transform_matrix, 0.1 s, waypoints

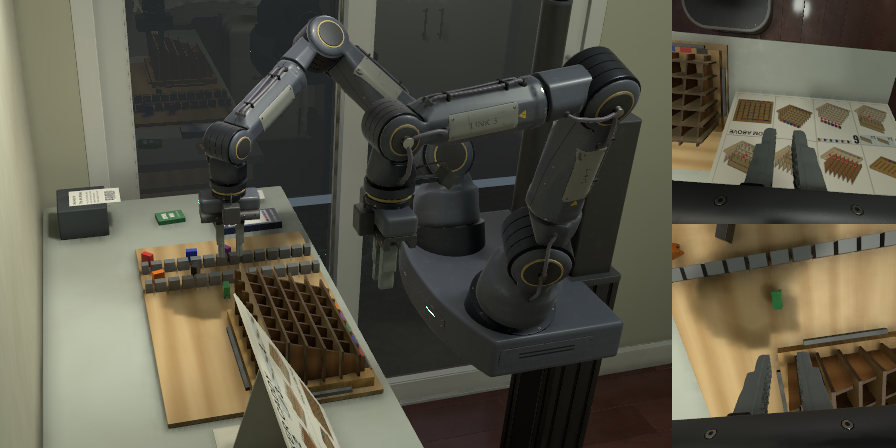R 525 -135 146, 0 0 -100, -100 7 0, 23. L 389 332 345, 0 0 -100, 1 100 0, 14. Base. Camera 780 1313 987, -27 -84 -47, -96 29 4
right matrix: -0.071 -0.997 0.000 0.525 -0.997 0.071 0.005 -0.135 -0.004 0.001 -1.000 0.146; gripper: 0.023
left matrix: -1.000 0.006 -0.002 0.389 0.006 1.000 0.002 0.332 0.002 0.002 -1.000 0.345; gripper: 0.014
base: 0.000 0.000 0.000

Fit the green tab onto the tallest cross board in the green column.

right matrix: -0.005 -1.000 -0.008 0.527 -1.000 0.005 0.003 -0.159 -0.003 0.008 -1.000 0.115
left matrix: -1.000 0.006 -0.002 0.389 0.006 1.000 0.004 0.333 0.002 0.004 -1.000 0.345
base: 0.000 0.001 0.000
